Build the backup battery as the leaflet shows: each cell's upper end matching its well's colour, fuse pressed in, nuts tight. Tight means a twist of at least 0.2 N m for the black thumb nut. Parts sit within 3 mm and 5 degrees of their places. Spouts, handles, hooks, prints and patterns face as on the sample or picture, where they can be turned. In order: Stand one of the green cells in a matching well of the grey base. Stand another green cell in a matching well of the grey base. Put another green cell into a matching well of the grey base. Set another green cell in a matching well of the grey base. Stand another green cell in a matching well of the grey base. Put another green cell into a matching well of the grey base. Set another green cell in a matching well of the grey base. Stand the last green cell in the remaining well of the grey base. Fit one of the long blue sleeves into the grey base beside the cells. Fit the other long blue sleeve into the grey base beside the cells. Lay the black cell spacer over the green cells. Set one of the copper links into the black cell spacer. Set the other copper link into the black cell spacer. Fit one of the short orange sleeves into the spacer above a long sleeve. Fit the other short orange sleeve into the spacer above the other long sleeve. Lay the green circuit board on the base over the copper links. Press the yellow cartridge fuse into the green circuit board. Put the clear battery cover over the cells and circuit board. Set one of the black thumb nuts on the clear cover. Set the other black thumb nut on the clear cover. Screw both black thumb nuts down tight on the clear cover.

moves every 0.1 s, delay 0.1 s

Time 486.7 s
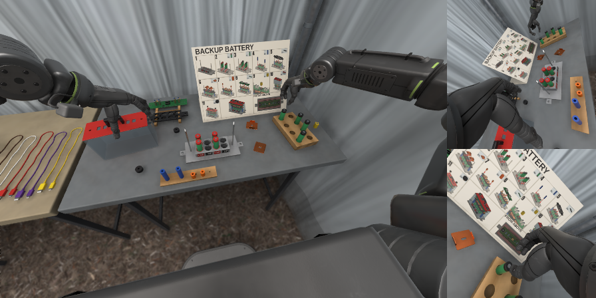C553 R567593381500600500477500597027t513519604i520559605m505559605r491534555l482533550e609535294 L444567321500600500445500417080t513510603i518411604m503410605r489410602l476412586e382520244

R503509500
hold
hold
hold
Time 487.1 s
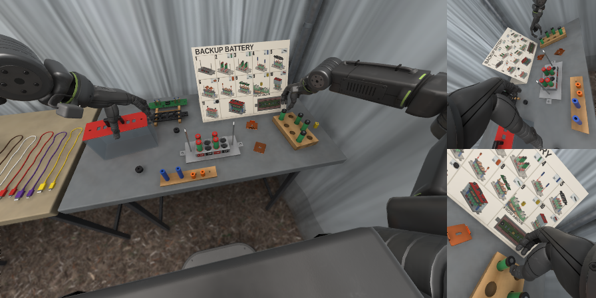C553 R568598382499600500481500598027t513519604i520559605m505559605r491534555l482533550e609538295 L444567321500600500445500417080t513510603i518411604m503410605r489410602l476412586e382520244

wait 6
L500499498
hold
hold
hold
R499504499
R499510499
R499514499501500499500
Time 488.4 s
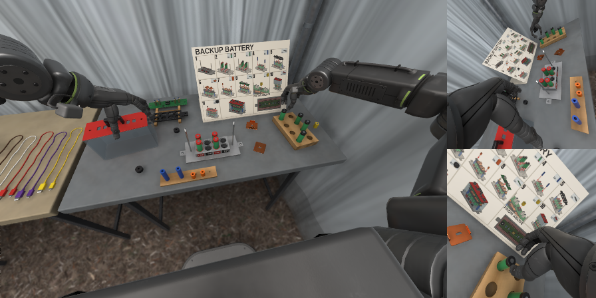C553 R568599382500600500480500598027t513519604i520559605m505559605r491534555l482533550e609538295 L444567321500600500445500417080t513510603i518411604m503410605r489410602l476412586e382520244

R500516498
R500514498
R500512498
R500508499
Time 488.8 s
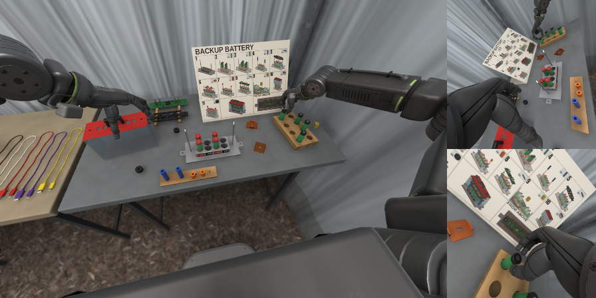C553 R568604382500600500480500598027t513519604i520559605m505559605r491534555l482533550e609540295 L444567321500600500445500417080t513510603i518411604m503410605r489410602l476412586e382520244

hold
hold
R499499499
hold
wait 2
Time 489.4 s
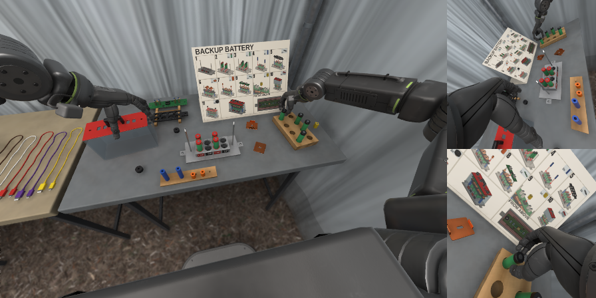C553 R568605382500600500480500598027t513519604i520559605m505559605r491534555l482533550e608541296 L444567321500600500445500417080t513510603i518411604m503410605r489410602l476412586e382520244

Rt500502500i499497500m500498500
Rt500504500i499495500m500495500
Ri500495500
Rt500504500i500496500m500495500
Rt499504500
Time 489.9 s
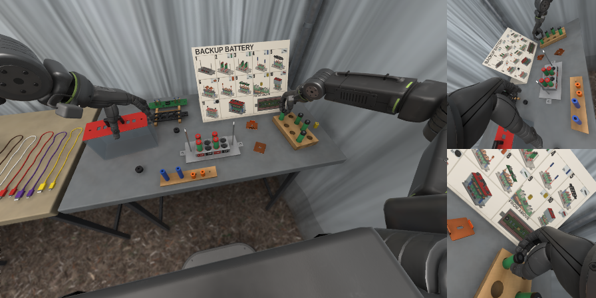C553 R568605382500600501480500598019t513523604i520554605m505555605r491534555l482533550e608541296 L444567321500600500445500417080t513510603i518411604m503410605r489410602l476412586e382520244

Rt499500500m500499500
Rt500506498i499496499m500497498l500500499
Rt502513496i499493498m500494497r500500498l501500498
R500498499t502516495i499492497m500492497
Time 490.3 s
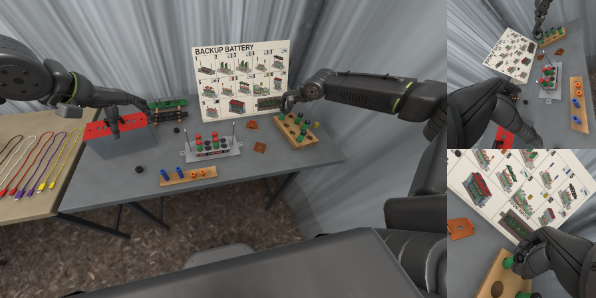C553 R568605382500600500480500598016t513525604i520552605m505553605r491534555l482533550e608541296 L444567321500600500445500417080t513510603i518411604m503410605r489410602l476412586e382520244

R500492499r500500498l501500498
R500485499t501510497i499495498m500494498r500500498l501500498
R499477498i499495499r500500498
R497471497r500500498l500500498
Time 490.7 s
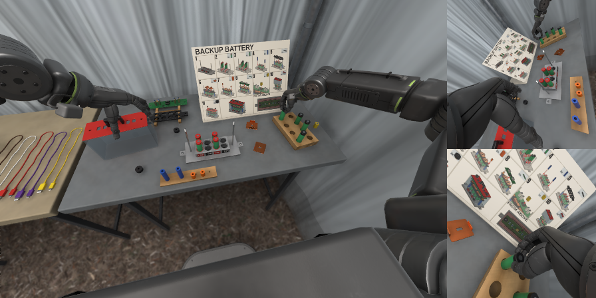C553 R568603382500600501480500598014t513525604i520552605m505553605r492534552l483533547e609540295 L444567321500600500445500417080t513510603i518411604m503410605r489410602l476412586e382520244

R490462494t501512496i499494498r500500498l500500498
R481453490t501514496i499493498m499493498r500500498e499482497
R470450486t501516495i499492497m499492497r500500498l500500498
R460452484r500501498l500501498
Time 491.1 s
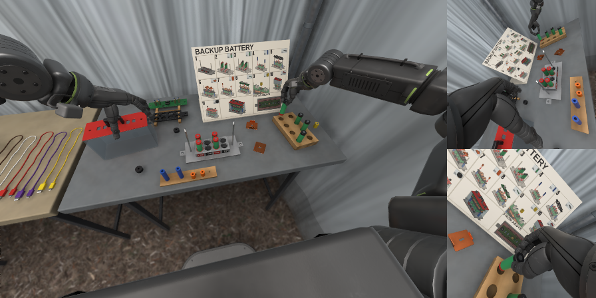C553 R564590380500600501481499598014t513526604i520552605m505553605r492534550l482533545e609537294 L444567321500600500445500417080t513510603i518411604m503410605r489410602l476412586e382520244

R449465485t501516495i499491497m500491496
R440479486499500500500r500501499e475483519
R435491486e470483522
R434496484e467483522
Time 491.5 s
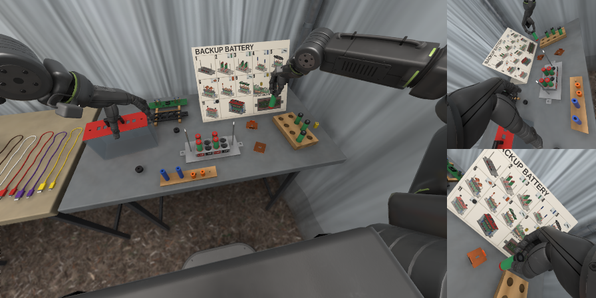C553 R547579376501600500481500598013t513526604i521551605m505552605r492535548l482534544e605530297 L444567321500600500445500417080t513510603i518411604m503410605r489410602l476412586e382519244

R434499479t501515495i498493498r500501499l500501499
R436499475
R438499470t501514496i498494498m500492497
R439499466t501513496m500493497e465488516
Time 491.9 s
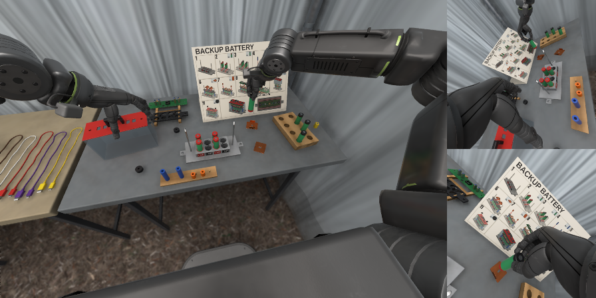C553 R526579369501600500481500598013t513526604i520551605m505552605r492536547l482535543e595525303 L444567321500600500445500417080t513510603i518411604m503410605r489410602l476412586e382519244

R442499462t500512496e464487514
R445499459i499494498e463486512
R448500455t500511497m500494498
R451500452
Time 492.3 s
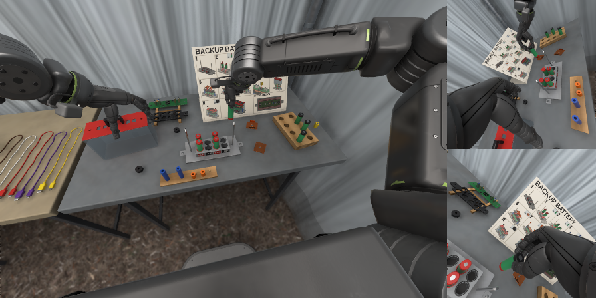C553 R506579356501600500481500598014t513526604i520551605m505552605r492536547l482535543e583521308 L444567321500600500445500417080t513510603i518411604m503410605r489410602l476412586e382519244

R454505453t501513496m500493497e461490508
R458510456e457485505
R469516468t501512496e464490504
R482519481e475495503
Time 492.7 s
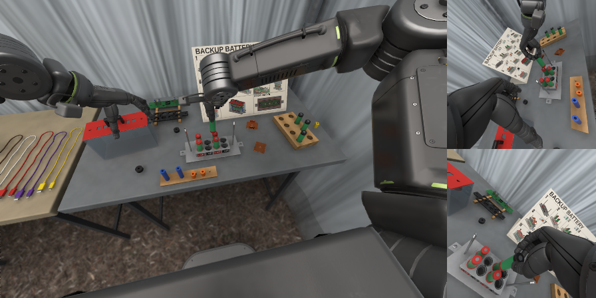C553 R491581342501600501481500598014t513526604i520551605m505552605r492536547l482535543e570517311 L444567321500600500445500417080t513510603i518411604m503410605r489410602l476412586e382520244

R493515492e487502503
Rt501509498i499496499m500495498
Rt501510498m500494498
Rt501511497i499495498
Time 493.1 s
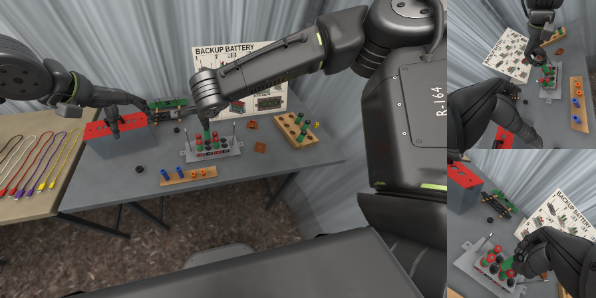C553 R488586338501600500481500598014t513525604i520551605m505552605r492536547l482535543e564515311 L444567321500600500445500417080t513510603i518411604m503410605r489410602l476412586e382519244

Rt501510497
Rt500508498i499496499m501495498
Rt500507498i499497499m501496498
Rl500500501
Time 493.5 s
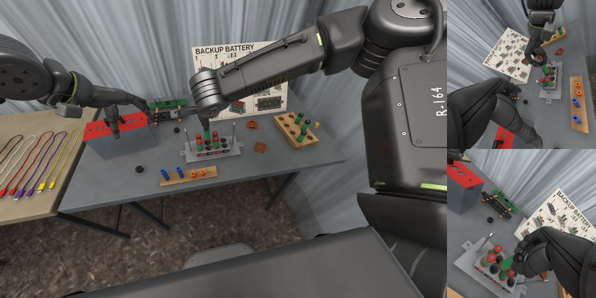C553 R488586339500600500481500598014t513525604i520551605m505553605r492536547l482535543e564516312 L444567321500600500445500417080t513510603i518411604m503410605r489410602l476412586e382520244

Rt500506498i499497499
Rt500507498r500500501
Rt501509497i499496499m499495498
Rt501512497i499495499m499494498r499500500
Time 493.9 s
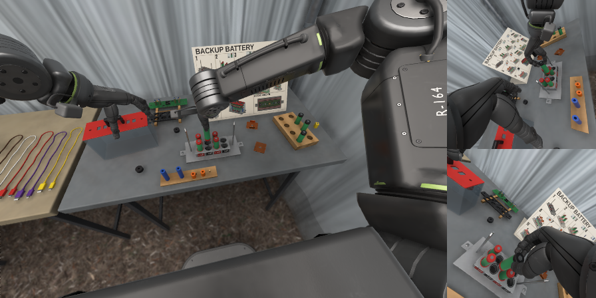C553 R488586339500600500481500598015t513525604i520551605m506553605r492536548l482535543e564516312 L444567321500600500445500417080t513510603i518411604m503410605r489410602l476412586e382519244

Rl500500499
Ri499494498m500493497
hold
Rt501509498i499495499m500495498r500501499
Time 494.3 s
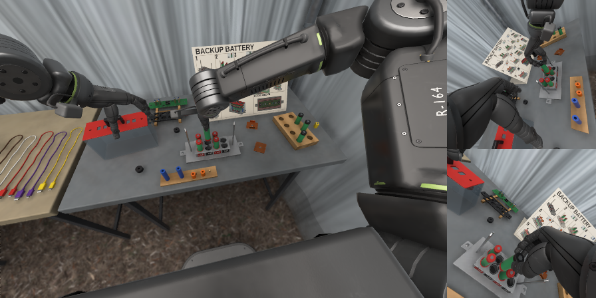C553 R488586339500600500481500598014t513525604i520551605m505553605r491536548l481535543e564516312 L444567321500600500445500417080t513510603i518411604m503410605r489410602l476412586e382519244

Rt501508498i499497499
Rt500507498
Rt500506498i499497499m500497499r500500501l501500501
Rt500505499i500498499r500499501
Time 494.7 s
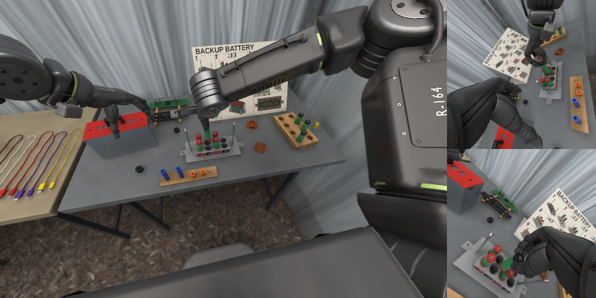C553 R488586339500600500481500598015t513525604i520551605m505552605r491537547l481535543e564516312 L444567321500600500445500417080t513510603i518411604m503410605r489410602l476412586e382519244

Rt500506498r500499502l501500502
Rt500508498i499496499m500495498r500499501l500500501
Rt500510497r500500499
R501501500t501512496i499494498m500494497l500500499
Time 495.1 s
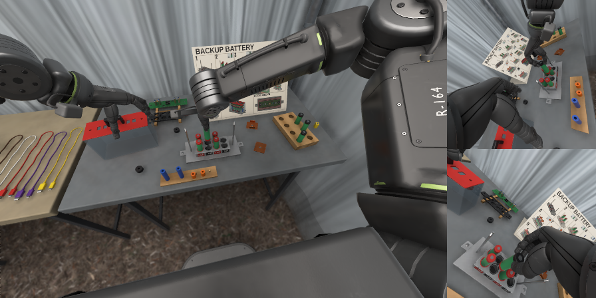C553 R488586339500600500481500598015t513525604i520551605m505553605r491535549l482535544e564516312 L444567321500600500445500417080t513510603i518411604m503410605r489410602l476412586e382519244

R501503501500501501500
R500510502t501511497r500501499
R500518501
R501525500500500501500
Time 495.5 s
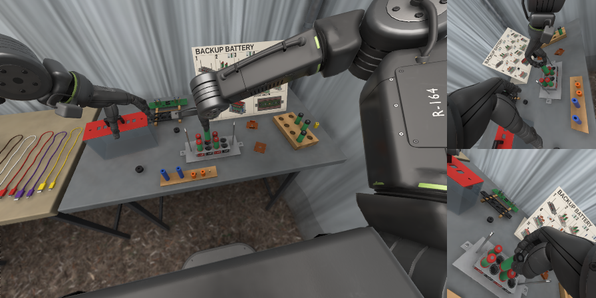C553 R488588339500600500481500598014t513525604i520551605m505552605r491536547l482535543e564516312 L444567321500600500445500417080t513510603i518411604m503410605r489410602l476412586e382520244

R501529500
R501526499
R501519499
R501513499
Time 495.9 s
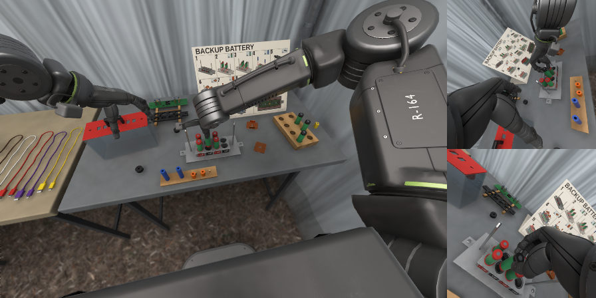C553 R487597339499600500481500598014t513525604i520551605m505552605r491536547l482535543e563522314 L444567321500600500445500417080t513510603i518411604m503410605r489410602l476412586e382519244

R501509499
R501509499e497504502
R501511499e496504502
R501513499
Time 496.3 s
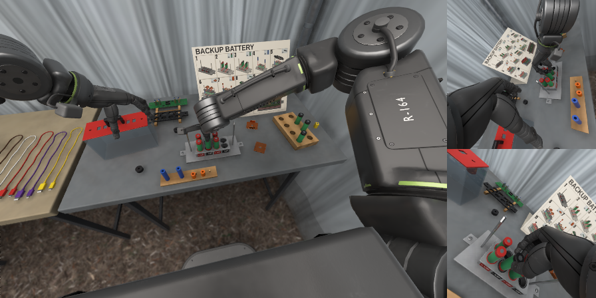C553 R488601339499600500481500598014t513525604i520551605m505552605r491536547l482535543e562524315 L444567321500600500445500417080t513510603i518411604m503410605r489410602l476412586e382520244

R501512499
R501509499
hold
hold
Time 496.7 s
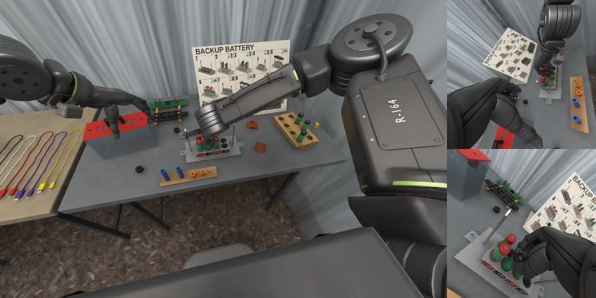C553 R488605339499600500481500598014t513525604i520551605m505552605r491536547l482535543e561526316 L444567321500600500445500417080t513510603i518411604m503410605r489410602l476412586e382520244

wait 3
Rt500506498i499498499m500497499
Rt500499500i500499500m500499500
Ri500501500m500501500
Rt500499500i500502500m500502500
Rt500499500i500503500m500503500
Rt500497500i500503500m500503500
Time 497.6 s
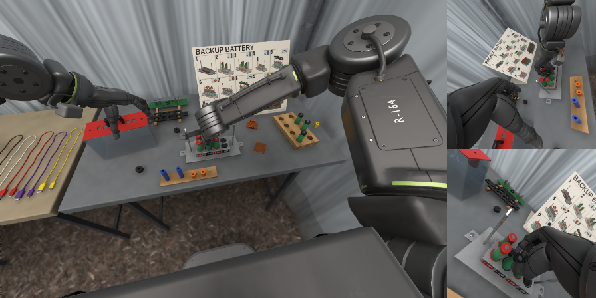C553 R488605339499600500481500598017t513523604i520552605m505554605r491536547l482535543e561527316 L444567321500600500445500417080t513510603i518411604m503410605r489410602l476412586e382520244

Rt500496500i500506500m500504500r500498502l500500501
Rm500504500r500499502l500498504
Rr500498505
Rr500500504l500499502
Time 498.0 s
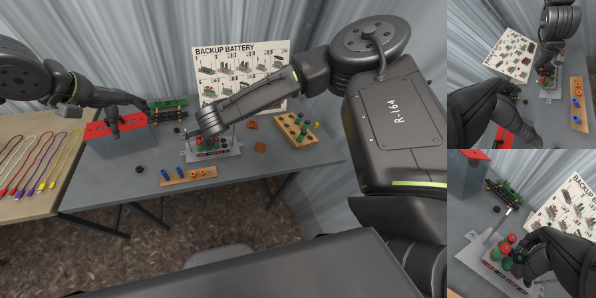C553 R488605339499600500481500598026t513520604i520558605m505558605r491535549l482534544e561527316 L444567321500600500445500417080t513510603i518411604m503410605r489410602l476412586e382520244

Rr500500503l501500501
Rr500500502l501500501
hold
Rr500500502l500500501
R501495500l500500501
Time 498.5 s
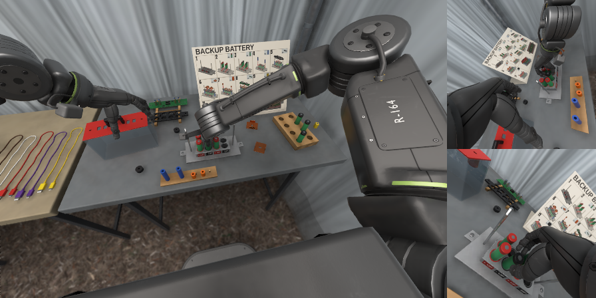C553 R488605339499600500481500598028t513519604i520559605m505559605r492534553l482533548e561527316 L444567321500600500445500417080t513510603i518411604m503410605r489410602l476412586e382520244

R502487500l500500501
R506475500r500499501l500500501
R514463500500502500500l500500502
R524454503500503500500e528474485
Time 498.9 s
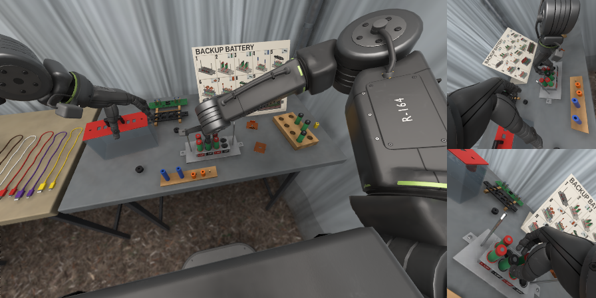C553 R489600339499600500481500598028t513519604i520559605m505559605r492534555l482533549e562525315 L444567321500600500445500417080t513510603i518411604m503410605r489410602l476412586e382520244

R534452506500504500500e536475482
R543459512500504500500e542481480
R551472518499505500500e546491481
R557485523499505499500
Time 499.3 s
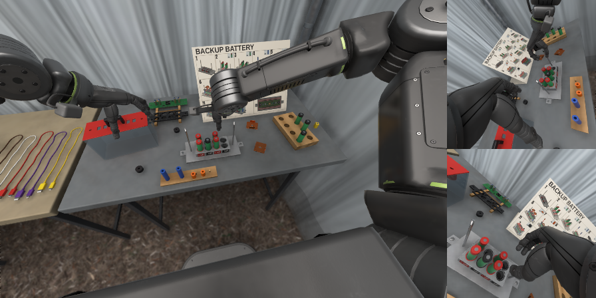C553 R500585342499600500486500599028t513519604i520559605m505559605r492534555l482533550e573517310 L444567321500600500445500417080t513510603i518411604m503410605r489410602l476412586e382520244

R560493524500505499500
R562497522500504499500
R563499518500504500500e546513477
R564500514500505500500e544513474
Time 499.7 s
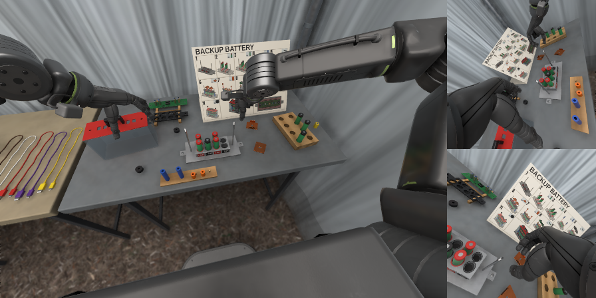C553 R519583350499600500491500600028t513519604i520559605m505559605r492534555l482533550e590518304 L444567321500600500445500417080t513510603i518411604m503410605r489410602l476412586e382520244

R565500510501505499500e545521472
R565500505501505499500e546528469
R566500500500505499500e544528465
R566500496500505499500
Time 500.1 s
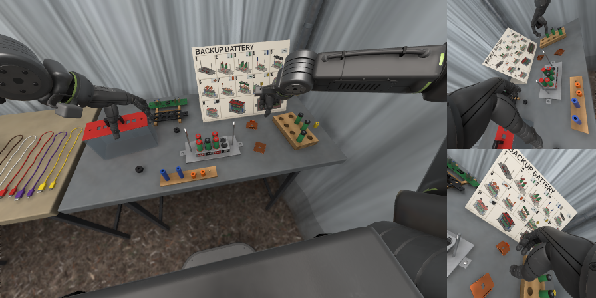C553 R541583354499600500496500600028t513519604i520559605m505559605r492534555l482533550e606525294 L444567321500600500445500417080t513510603i518411604m503410605r489410602l476412586e382520244

R566500491500505499500
R564503488500504499500
R562509487500504500500
R556519489500505500500
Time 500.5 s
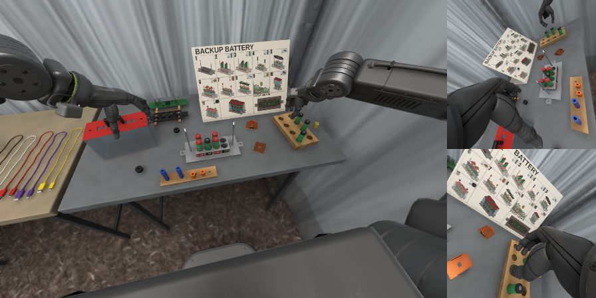C553 R563583352500600500501500600028t513519604i520559605m505559605r492534555l482533550e619535280 L444567321500600500445500417080t513510603i518411604m503410605r489410602l476412586e382520244

R547531493500505499500
R534536497500504499500
R521533499
R510523499
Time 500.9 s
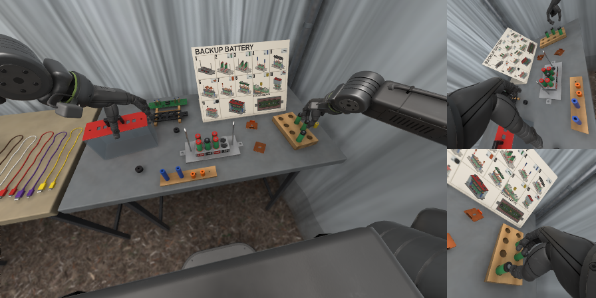C553 R578593350500600500506500600028t513519604i520559605m505559605r492534555l482533550e625545269 L444567321500600500445500417080t513510603i518411604m503410605r489410602l476412586e382520245

R504512499
hold
R500501499
hold
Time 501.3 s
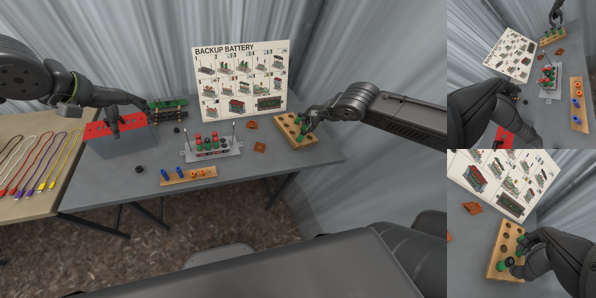C553 R580598350500600500507500600028t513519604i520559605m505559605r492534555l482533550e626547268 L444567321500600500445500417080t513510603i518411604m503410605r489410602l476412586e382520244

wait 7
R499499499
hold
hold
R499499499
hold
hold
R499504498
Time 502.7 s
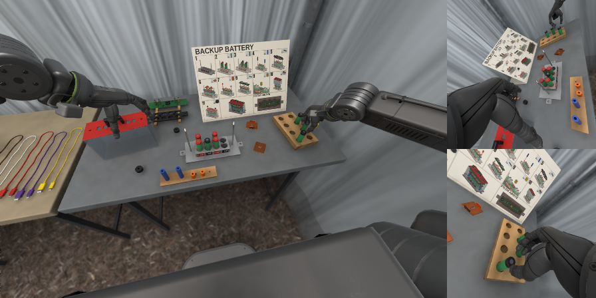C553 R579598350500600500507500600028t513519604i520559605m505559605r492534555l482533550e626546268 L444567321500600500445500417080t513510603i518411604m503410605r489410602l476412586e382520244

R499509498
R499514498
R500516498
R500515498
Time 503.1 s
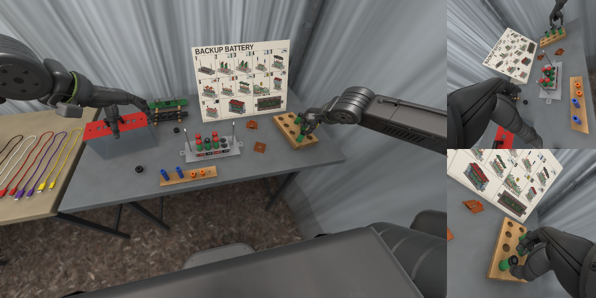C553 R579601350500600500507500600028t513519604i520559605m505559605r492534555l482533550e626547268 L444567321500600500445500417080t513510603i518411604m503410605r489410602l476412586e382520244

R500512499
R500507499
hold
hold
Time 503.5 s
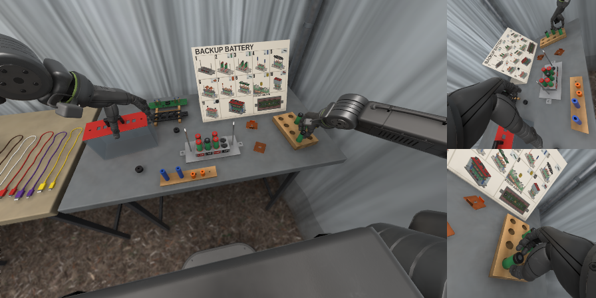C553 R579605350500600500507500600028t513519604i520559605m505559605r492534555l482533550e626547269 L444567321500600500445500417080t513510603i518411604m503410605r489410602l476412586e382520244

hold
Rt500502500i500498500m500498500
Rt500504500i500496500m500495500
Ri500496500
Rt500504500i500496500m500495500
Rt499503500i500496500
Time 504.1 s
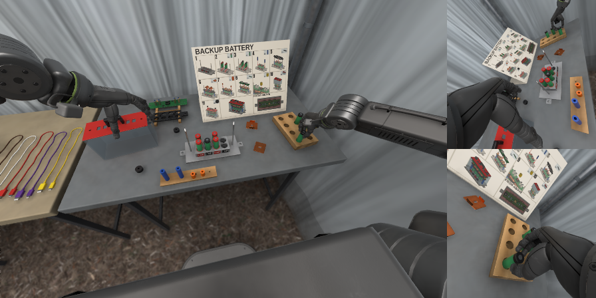C553 R579605350500600500507500600021t513522604i520556605m505556605r492534555l482533550e626547269 L444567321500600500445500417080t513510603i518411604m503410605r489410602l476412586e382520244

Rt499503500
Rt500504499m500498499l501500499
Rt501509498i499497499m500496498r500500498l501500498
Rt502511496i499496498m500494497
